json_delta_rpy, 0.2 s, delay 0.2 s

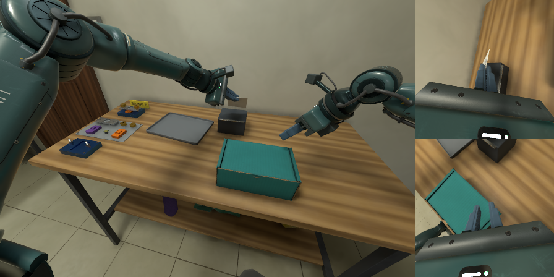R 554 -116 145, 34 47 -82, 81 -58 0, 20. L 702 54 182, 59 -62 -53, -66 2 -75, 0. Base. Camera 115 20 410, 79 19 -58, 23 -97 0

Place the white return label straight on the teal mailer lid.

{"left": {"position": {"x": -45.0, "y": -19.1, "z": 1.9}, "rotation": {"roll": 0.0, "pitch": -0.2, "yaw": -0.3}}}
